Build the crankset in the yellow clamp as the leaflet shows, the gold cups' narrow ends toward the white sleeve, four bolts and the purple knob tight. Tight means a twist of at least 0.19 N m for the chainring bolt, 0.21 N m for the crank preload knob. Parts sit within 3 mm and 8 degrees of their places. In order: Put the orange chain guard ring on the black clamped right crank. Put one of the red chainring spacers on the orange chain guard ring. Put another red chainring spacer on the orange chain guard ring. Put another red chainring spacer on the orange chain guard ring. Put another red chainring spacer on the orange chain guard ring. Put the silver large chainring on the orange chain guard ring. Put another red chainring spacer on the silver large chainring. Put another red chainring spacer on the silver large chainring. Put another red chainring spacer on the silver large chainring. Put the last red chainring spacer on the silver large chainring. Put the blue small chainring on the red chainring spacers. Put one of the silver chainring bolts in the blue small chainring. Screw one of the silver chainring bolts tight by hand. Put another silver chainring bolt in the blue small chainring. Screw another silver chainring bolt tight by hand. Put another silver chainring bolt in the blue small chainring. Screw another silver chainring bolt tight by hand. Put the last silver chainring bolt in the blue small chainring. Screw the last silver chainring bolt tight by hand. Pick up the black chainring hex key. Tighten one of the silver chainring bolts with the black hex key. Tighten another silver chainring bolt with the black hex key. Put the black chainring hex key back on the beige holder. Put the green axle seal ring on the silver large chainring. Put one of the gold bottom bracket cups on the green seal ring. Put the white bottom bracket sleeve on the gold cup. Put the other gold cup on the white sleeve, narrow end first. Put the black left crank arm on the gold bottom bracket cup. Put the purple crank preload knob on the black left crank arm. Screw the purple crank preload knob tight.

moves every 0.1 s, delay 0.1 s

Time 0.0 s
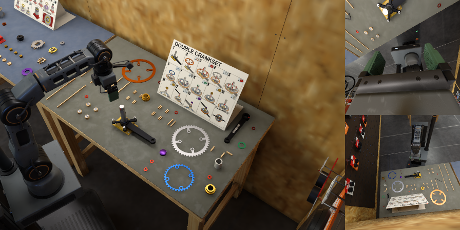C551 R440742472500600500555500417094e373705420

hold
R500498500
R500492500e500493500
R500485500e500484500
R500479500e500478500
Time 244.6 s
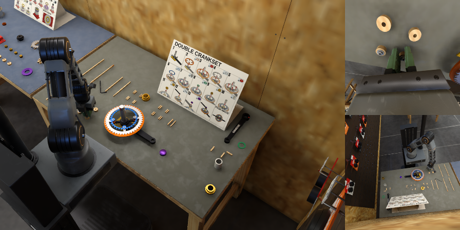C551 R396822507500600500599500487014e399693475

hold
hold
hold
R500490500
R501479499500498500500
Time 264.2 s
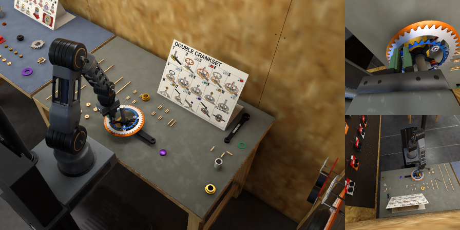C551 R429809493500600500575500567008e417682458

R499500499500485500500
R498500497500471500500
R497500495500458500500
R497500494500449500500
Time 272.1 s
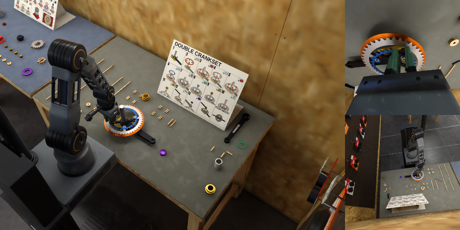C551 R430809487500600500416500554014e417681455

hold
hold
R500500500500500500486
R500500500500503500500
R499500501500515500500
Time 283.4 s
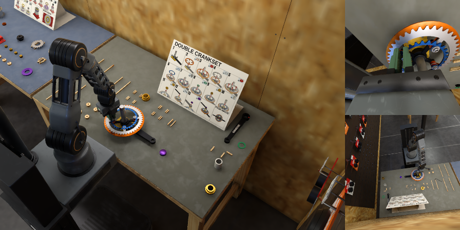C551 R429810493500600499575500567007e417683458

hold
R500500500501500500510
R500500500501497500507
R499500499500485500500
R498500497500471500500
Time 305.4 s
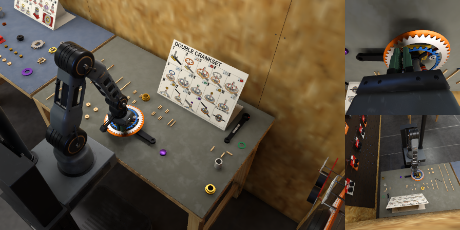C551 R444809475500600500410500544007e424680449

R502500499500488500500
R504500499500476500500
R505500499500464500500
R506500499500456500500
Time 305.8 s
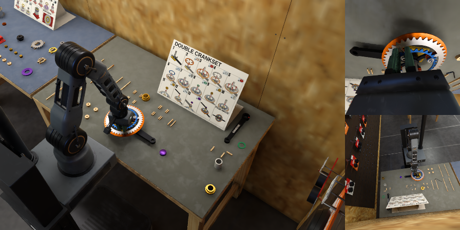C551 R446809475500600500403500522013e425680449

R506500500500453499500
R506500502500452500500
R506500503500451500500
R505500503500452500500
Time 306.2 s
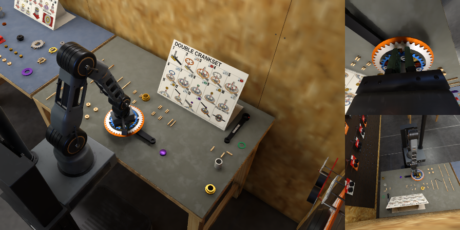C551 R448809476500600500411500455013e426681449

R504500503500455500500
R503500504499460500500
R502500503499475500500
hold
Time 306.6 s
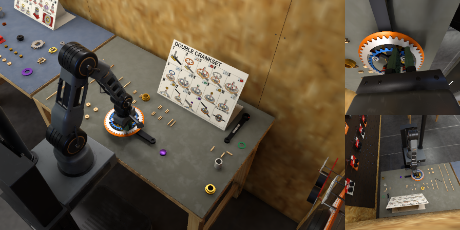C551 R450809477500600500453500412013e427681450

hold
hold
R500500500501500500486
R500500499501502500500
R499500498500513500500
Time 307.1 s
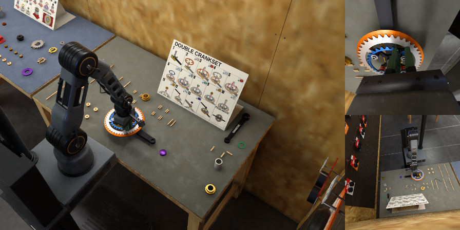C551 R450809477500600500456500410013e427681450

R498500497500525500500
R497500497500536500500
R496500497500543500500
R495500497500547500500
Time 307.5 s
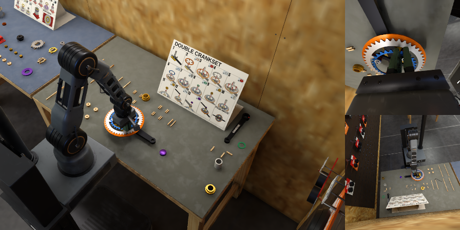C551 R449809476500600500424500435008e426681449

R494500498500548500500
R494500500500548500500
R494500501500548500500
R495500502501546500500
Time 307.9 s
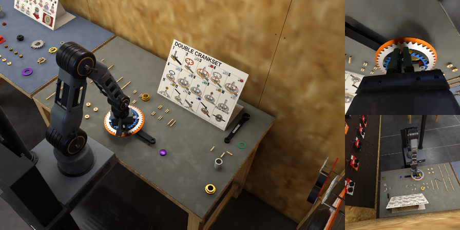C551 R446809475500600499400500499008e425681449

R496500502501540500500
R498500502501524500500
R500500501500509500500
hold
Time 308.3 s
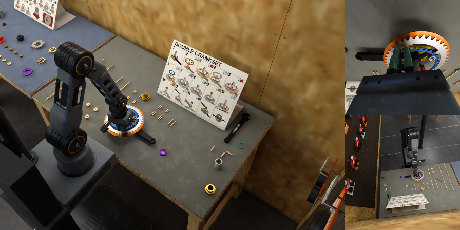C551 R444809475500600500410500543008e424680449

hold
R501500501500500500510
R502500501500497500505
R503500500500487500500
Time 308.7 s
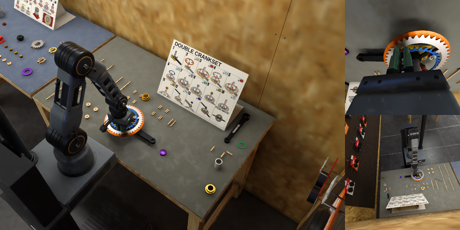C551 R444809475500600500411500545009e424680449

R503500499500476500500
R504500499500464500500
R506500500500456500500
R507500500500453500500
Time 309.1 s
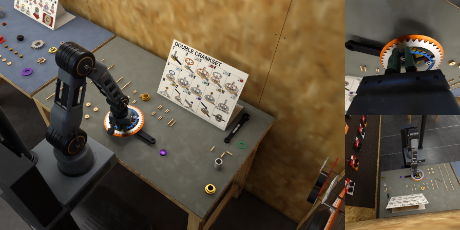C551 R446809475500600500400500497013e425681449

R506500501500452500500
R505500502500452500500
R505500503500452500500
R504500504500454500500
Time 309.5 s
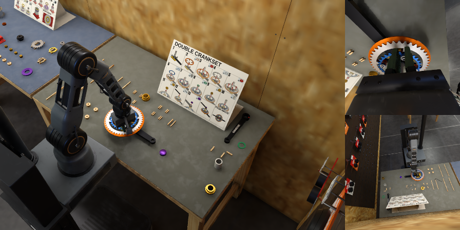C551 R449809476500600500420500440013e426681449

R503500504500460500500
R502500503500476500500
R501500501500491500500
hold
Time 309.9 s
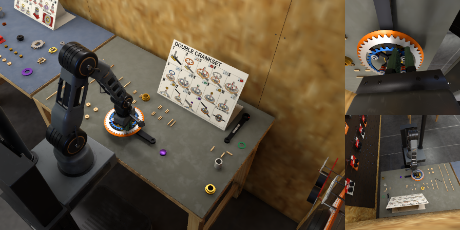C551 R450809477500600500455500411013e427681450

hold
R500500500500501500486
R500500500500503500500
R499500498500512500500
R498500497500524500500
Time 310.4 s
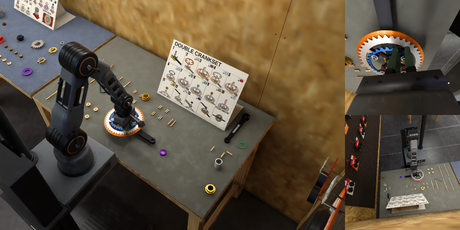C551 R450809477500600500452500412013e427681450

R497500496500536500500
R496500497500543500500
R495500497500547500500
R495500498500548500500
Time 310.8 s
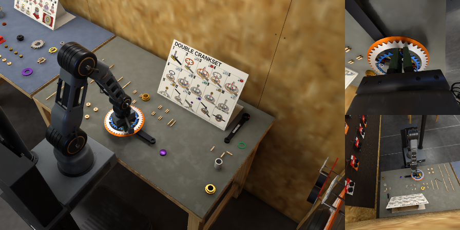C551 R448809475500600500414500449008e426681449

R494500499500548500500
R494500500500548500500
R495500501500546500500
R496500502500540500500
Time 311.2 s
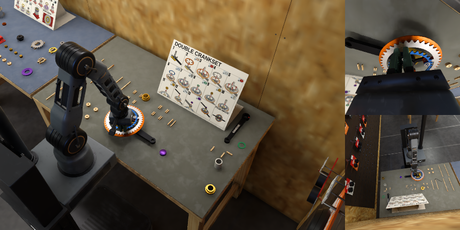C551 R445809475500600500403500524007e425680449

R498500502501525500500
hold
hold
R501500500500500500500
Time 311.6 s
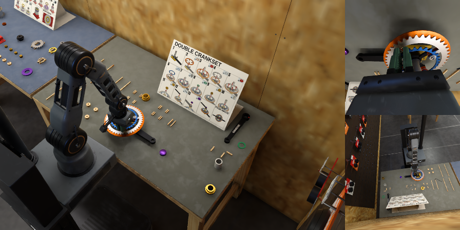C551 R444809475500600500411500545007e424680449

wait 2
R501500500500499500510
R501500500500497500506
R503500500500487500500
R504500499500476500500
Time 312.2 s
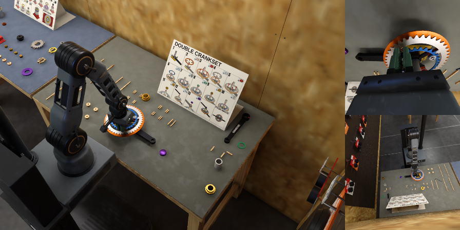C551 R445809475500600500407500538010e424680449

R505500499500464500500
R506500499500457500500
R506500501500453500500
R506500502500452500500
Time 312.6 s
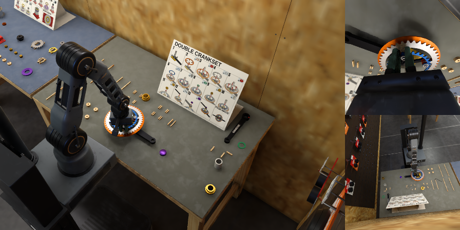C551 R447809475500600500401500489013e425681449

R505500502500451500500
R505500503500452500500
R505500504500455499500
R504500504500460499500
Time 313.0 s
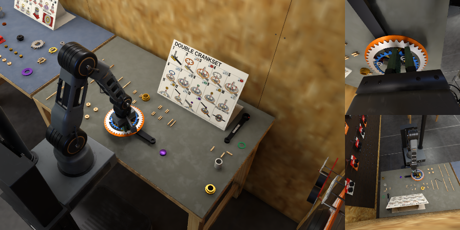C551 R449809476500600500437500423013e427681450

R501500502499475500500
hold
R500500500500499500500
hold
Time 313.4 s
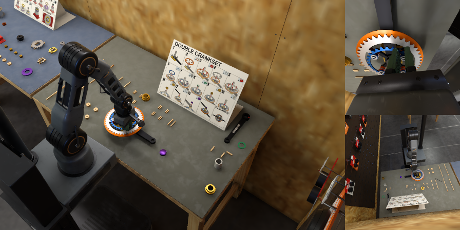C551 R450809477500600500456500410013e427681450

hold
R500500500500500500486
R500500500500502500500
R499500499500512500500
R498500497500524500500
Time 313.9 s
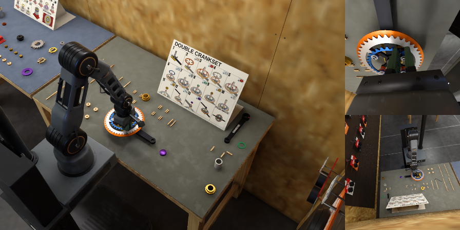C551 R449809477500600500449500414009e427681450

R497500497500536500500
R496500496500544500500
R495500497501547500500
R495500498501548500500
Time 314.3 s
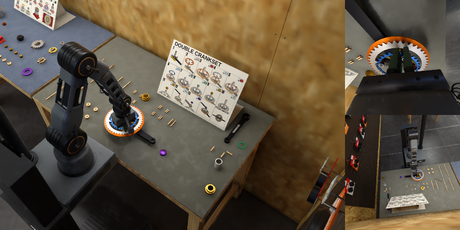C551 R448809475500600500414500449008e426681450

R494500499500549500500
R494500500500548500500
R495500501501545500500
R496500502501540500500
